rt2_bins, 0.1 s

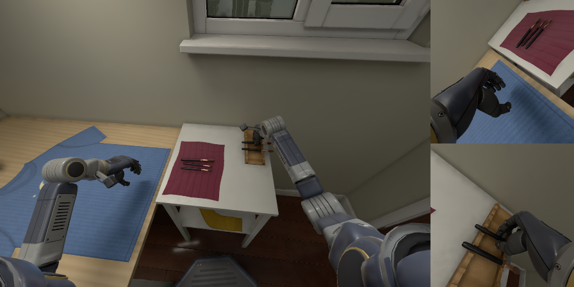R 640 -246 829, 0 0 -100, 99 -17 0, 7, tips 15 34 124, 24 56 125, 6 57 125, -10 40 65, -21 39 59. L 454 304 862, 0 0 -100, -90 44 0, 39, tips 15 -20 124, 21 -74 125, 4 -74 125, -12 -75 122, -28 -76 109. Base. Camera 112 -5 1423, 67 -4 -75, -6 -100 0

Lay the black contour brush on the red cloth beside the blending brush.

0 128 128 130 128 128 128 255 128 129 128 128 128 128 128 128 128 128 128 127 128 129 127 128 128 128 128 128 128 151 128 128 128 128 128 128 128 128 128 128 128 128 128 128 128 128 128 128
